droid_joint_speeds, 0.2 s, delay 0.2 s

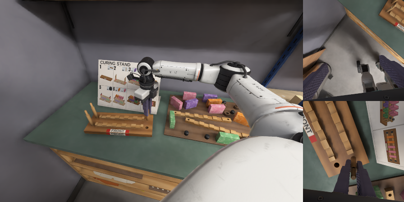R joints 81 50 -83 90 -96 90 19, 507 -290 86, 0 0 -100, 35 -94 0, 15. L joints 144 27 -127 72 -44 99 -146, 480 216 404, 0 0 -100, 0 -100 0, 128. Torso joints 384. Base. Head -36 40. Camera 139 -50 533, 62 -45 -64, -59 -81 0

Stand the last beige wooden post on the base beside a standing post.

[0.03, 0.00, 0.01, 0.00, 0.02, 0.03, 0.00, 0.77, 0.00, 0.00, 0.00, 0.00, 0.00, 0.00, 0.00, 0.00, 0.000, 0.000, 0.000, 0.00, 0.00, 0.00]
